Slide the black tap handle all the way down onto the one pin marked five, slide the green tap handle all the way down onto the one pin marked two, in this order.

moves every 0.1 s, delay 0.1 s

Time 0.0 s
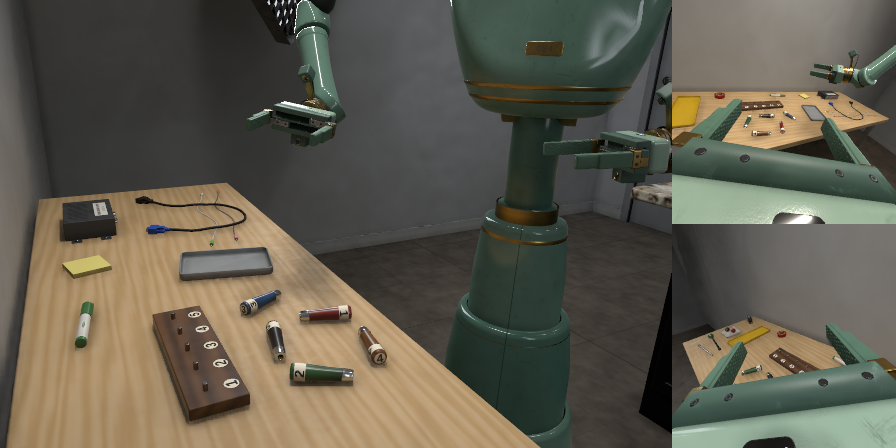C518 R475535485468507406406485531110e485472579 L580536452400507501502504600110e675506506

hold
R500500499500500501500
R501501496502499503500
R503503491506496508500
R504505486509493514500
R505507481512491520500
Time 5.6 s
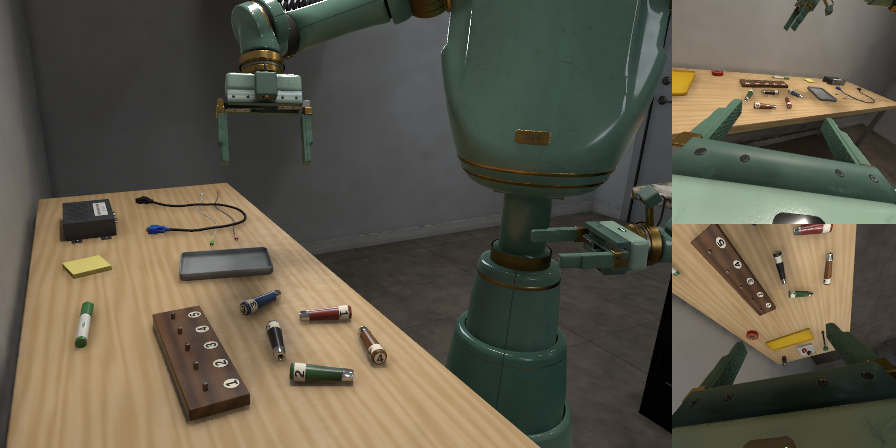C518 R474541449509588454597502524110e468495547 L580573452400507501502504600110e685540495

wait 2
R501501500 L500501500
R501505500e499503500 L500505500e501505498
R500510501e499508500 L501510500e502510497
R500515500e499514500 L501515500e502515498
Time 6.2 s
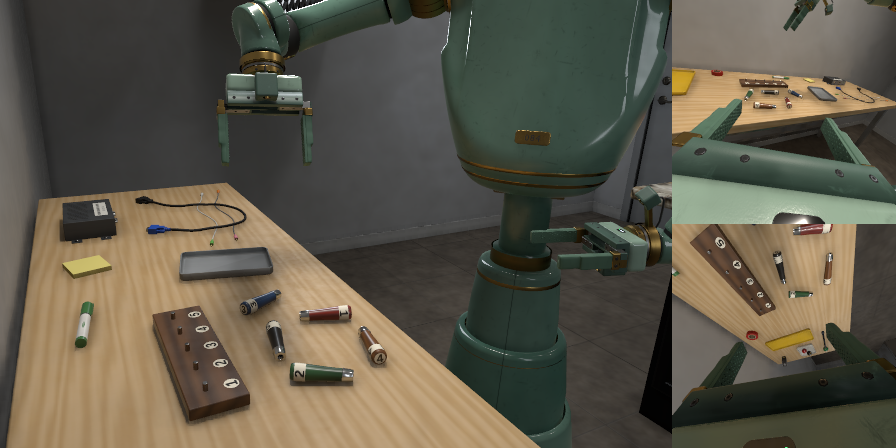C518 R474542449509589454597502524110e468495547 L580574452400507501502504600110e685540495

R500519500e499517500 L500519500e501518498
R500524500e499520500 L500524500e499521498
R500526500e499521500 L500526500e498522499
R501524500e499521500 L500524500e499521499
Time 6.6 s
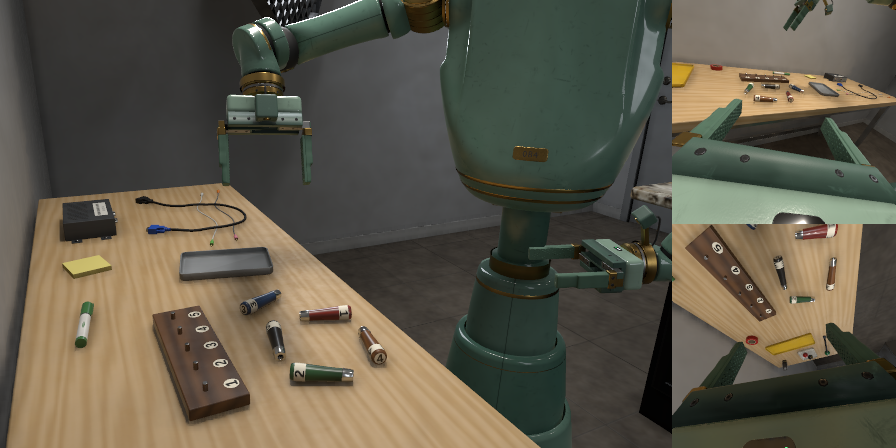C518 R474550449509589454597502524110e468502547 L580583452400507501502504600110e686548494

R501520500e499519500 L500521500e500520498
R500520500e499519500 L500520500e501520499
R500521500e498520499 L500521500e501521499
R500522500e498520500 L500522500e501521499
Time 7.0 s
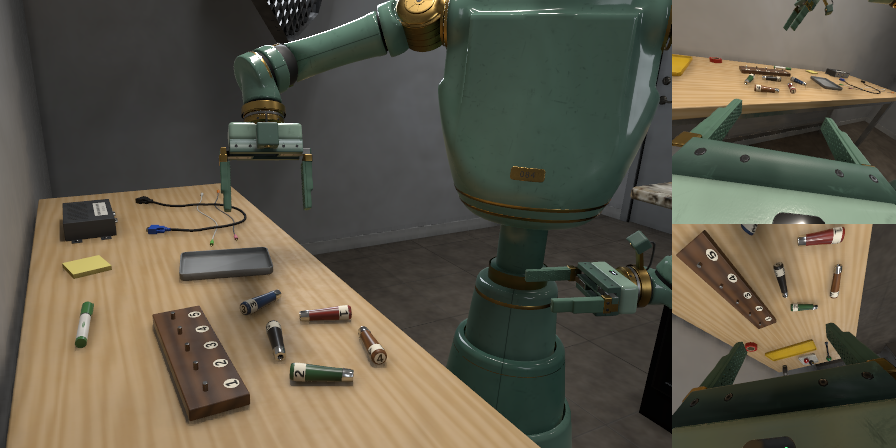C518 R474562449509589454597502524110e467513547 L580594452400507501502504600110e685559494

R500522500e498520500 L500522500e500521499
R500521501e498520500 L500521500e501520499
R500521501e498520500 L501520500e501520499
R500522500e498520499 L501521500e501520499
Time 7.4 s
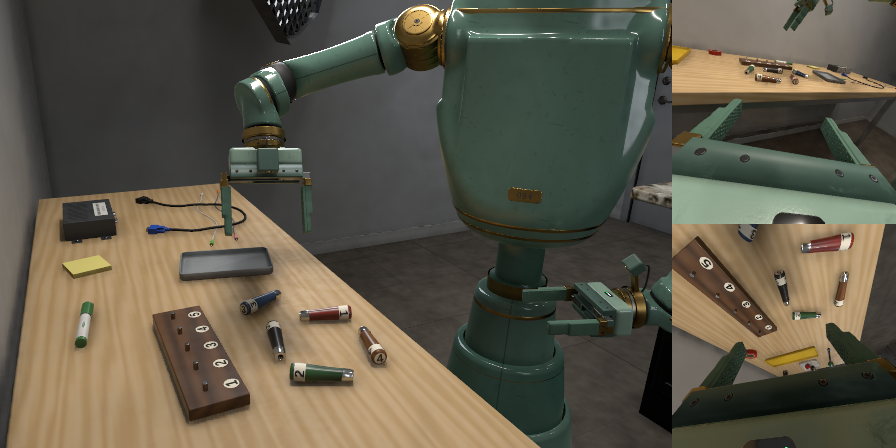C518 R474570449509589454597502524110e466519547 L580602452400507501502504600110e685566493

R500520499e498519499 L500520501e501520498
R500519500e498518499 L500520500e501520498
R500520500e498518499 L500521500501500500500e501520499
R500522500e498519499 L500522500e500520499
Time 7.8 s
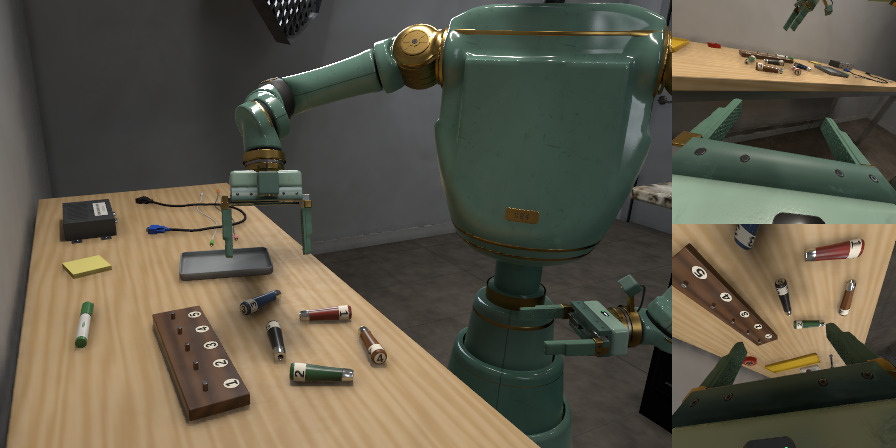C518 R474580449509589454597502524110e465530547 L580612452400507501502503600110e686577492

R501521500e498519499 L500520501e501520499
R501521501e498519500 L500521500e501520499
R500519501e497518500 L500520500e501520498
R500520500e497518499 L500520500e501520498
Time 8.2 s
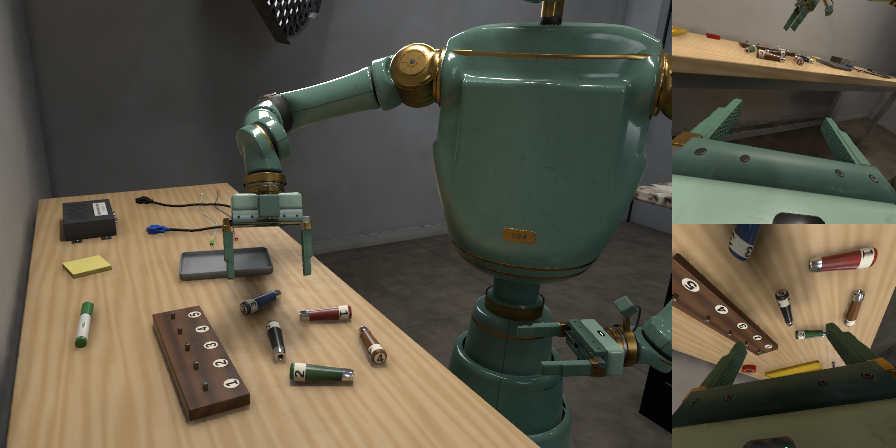C518 R474588449509589454597502524110e465536547 L580620452400507501502503600110e686583492

R500519500e497517499 L500519501e502519498
R500515500e497516500 L500516500499500500500e503518498
R500509500e497511500 L500511500e503514498
R501505501 Le502507498
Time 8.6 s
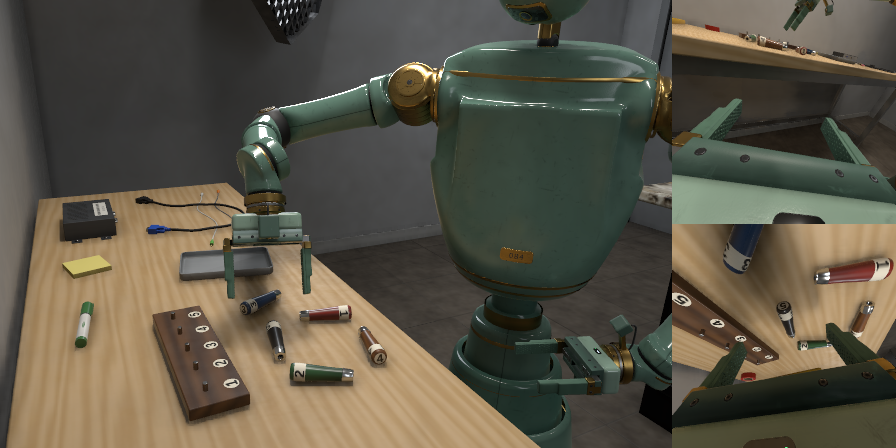C518 R474596449509588454597502524110e464543546 L580628452400507501502503600110e687591491

hold
hold
R500501500
hold
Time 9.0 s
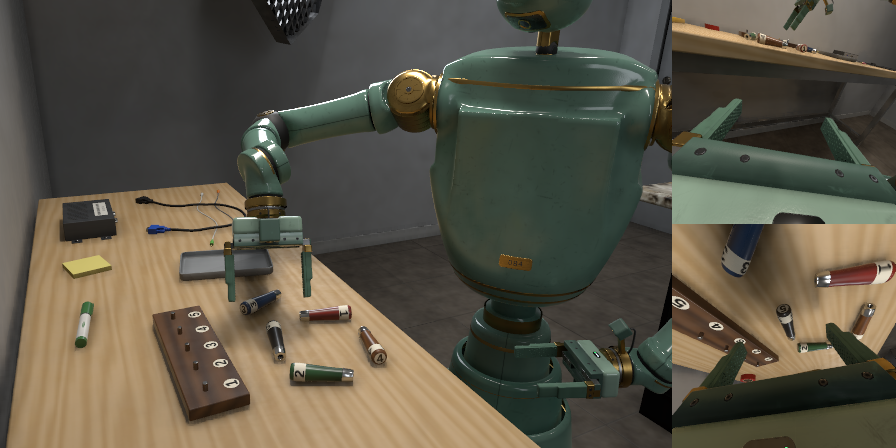C518 R474597449509588454597502524110e463544547 L580629452400507501502504600110e688593491

R500500500500500500460
R500500500500500500460
R500500500500500500460
R500500500500500500466
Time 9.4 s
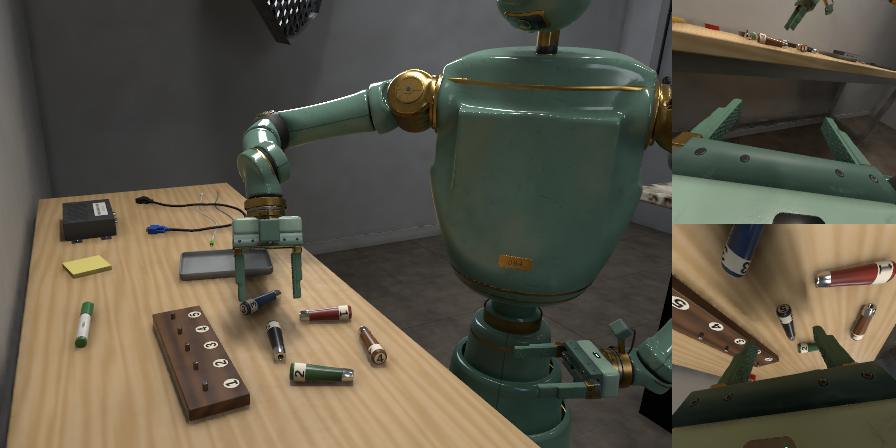C518 R474597449509588454597502524065e463544546 L580629452400507501502504600110e688593491

hold
hold
hold
R501503500
R502508498
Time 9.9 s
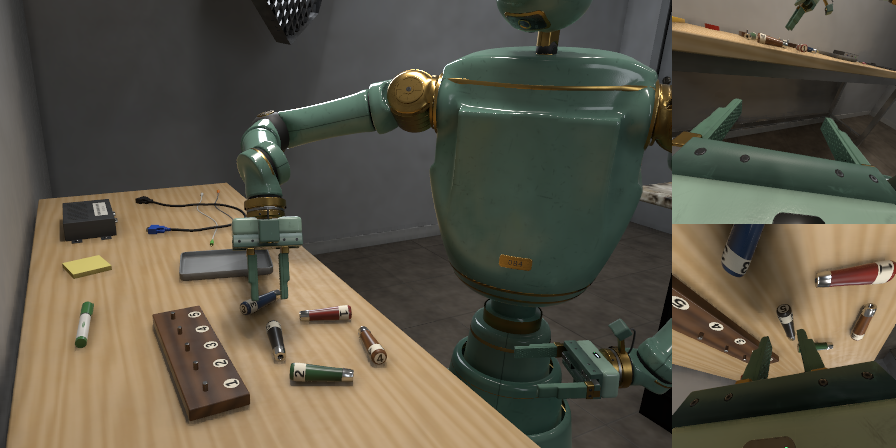C518 R474597449509588454597502524036e463544546 L580629452400507501502504600110e688593491

R503517496
R504525494500499501500
R503527494
R502523495
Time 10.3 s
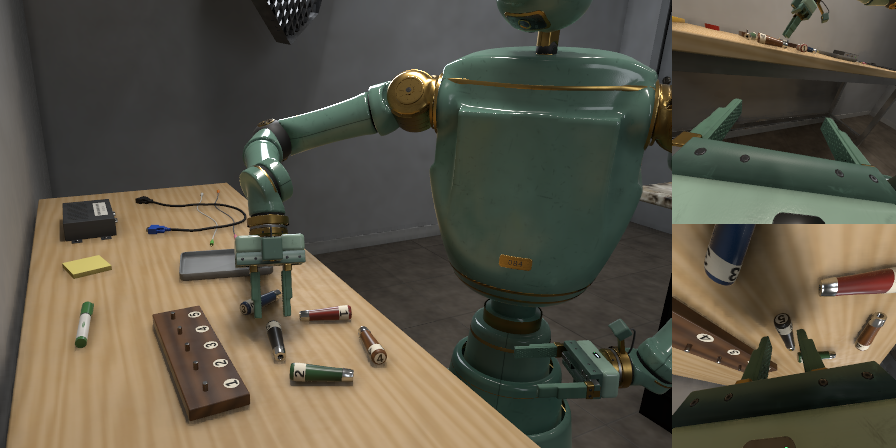C518 R475607447509589454597503525036e464550544 L580629452400507501502504600110e688593491

R502517497
R501510498
R500504499
hold
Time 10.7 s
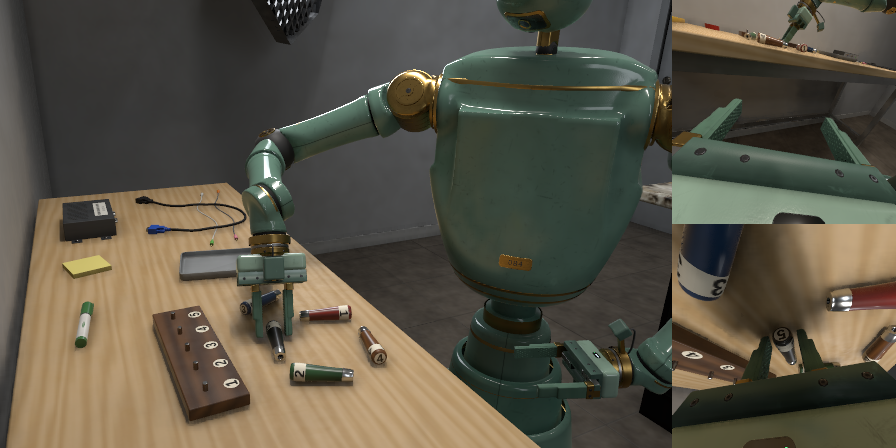C518 R476612446509589454597503525036e465553543 L580629452400507501502504600110e688593491

hold
R500501500501500500483
hold
hold
L500500500
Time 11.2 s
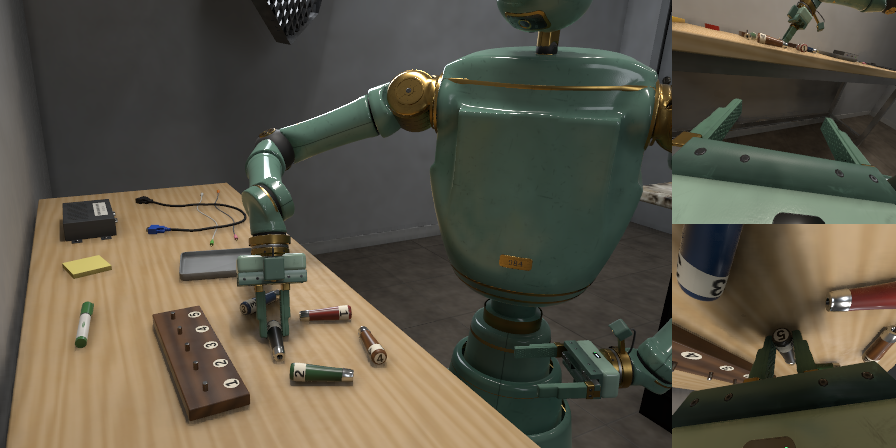C518 R476612446509589455597503525024e465553542 L580629452400507501502504600110e688593491

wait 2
R499495500499499501500
R499490500499498502500
R498483500499496505500
R497479500499494507500
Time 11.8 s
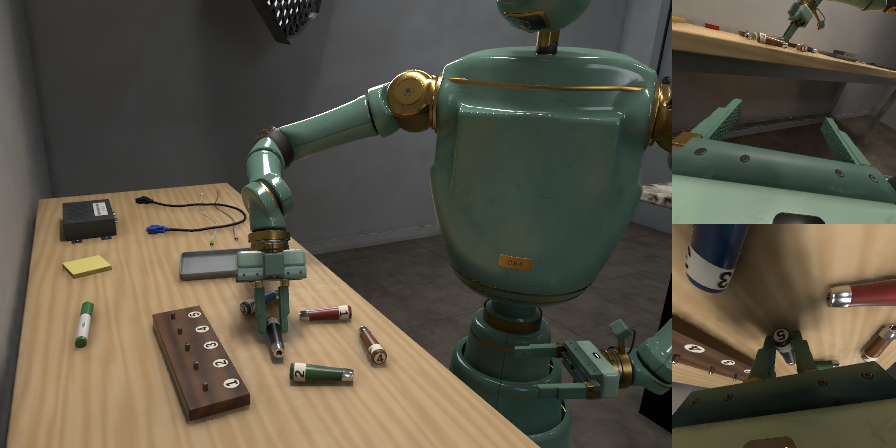C518 R475609445508589454596505527024e465552543 L580629452400507501502504600110e687593491

R494480501499491510500
R491482501498489512500
R489486502498488514500
R488489502499487514500
